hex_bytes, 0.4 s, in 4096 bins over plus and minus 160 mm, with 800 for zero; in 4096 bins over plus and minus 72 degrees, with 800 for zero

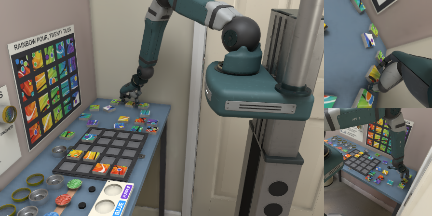R -147 576 1328, 14 93 34, -93 0 38, 33, tips 15 14 124, 15 80 125, 7 44 74. Base. Camera 593, 1 41 91, 100 -2 0

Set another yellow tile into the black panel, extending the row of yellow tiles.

800800800800800800E3080E8917E980A7647EA8008007DE800800800
